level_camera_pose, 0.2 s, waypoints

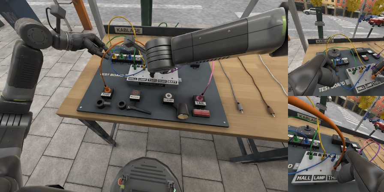R 35 352 367, -21 96 16, 50 -4 87, 0, tips 15 38 123, 16 58 125, 7 44 63, -9 41 57, -21 41 51. L -164 288 419, 66 75 -5, -8 0 -100, 2, tips 15 -35 125, 16 -59 126, 6 -44 74, -10 -40 66, -21 -39 59. Base. Camera 418, -2 82 57, 100 2 0
R509588342479596516550496587000t500500500i500500500m500500500r500500500l500500500 L459572355566575495492500400002t500500500i500500500m500500500r500500500l500500500 B500500500

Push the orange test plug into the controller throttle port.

R509589342479596516550496587000t505534481i508464478m500501499r499501499 Lm499500500
